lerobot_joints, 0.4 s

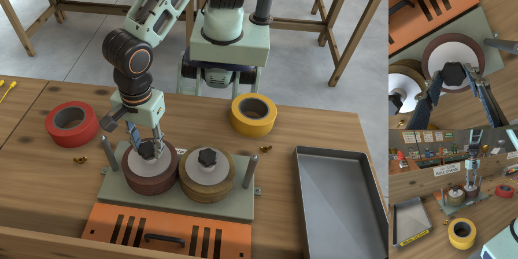R joints -10 37 -36 97 26 55 156, 523 -144 158, 0 0 -100, -22 -98 0, 46. Torso joints 388. Base. Camera 909 30 729, -63 -9 -77, -15 99 1
{"j1.pos": -10.2, "j2.pos": 36.7, "j3.pos": -36.4, "j4.pos": 97.2, "j5.pos": 25.9, "j6.pos": 54.6, "j7.pos": 156.5, "grip.pos": 34, "t1.pos": 388.0, "forward.pos": 0.0, "left.pos": 0.0, "turn_left.pos": 0.0}

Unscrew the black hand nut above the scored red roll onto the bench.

{"j1.pos": -0.7, "j2.pos": 33.4, "j3.pos": -22.8, "j4.pos": 97.2, "j5.pos": 15.6, "j6.pos": 52.3, "j7.pos": 110.9, "grip.pos": 26, "t1.pos": 388.3, "forward.pos": 0.0, "left.pos": 0.1, "turn_left.pos": 0.0}
